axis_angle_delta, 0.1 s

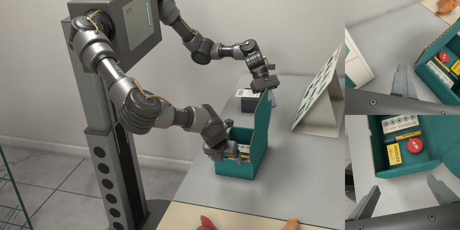R 492 -176 110, 1 50 -87, 100 -2 0, 90. L 595 182 151, 48 -60 -64, -78 -63 0, 0. Base. Camera 890 -1364 1031, -39 78 -49, 92 38 -12

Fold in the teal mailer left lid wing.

right position: 0.0 2.9 -1.3; rotation: -0.56 0.30 -0.77 0.5
left position: 0.4 -1.0 -0.1; rotation: -0.73 0.56 -0.40 0.1; gripper: 0.0
base: 0.0 0.0 0.0
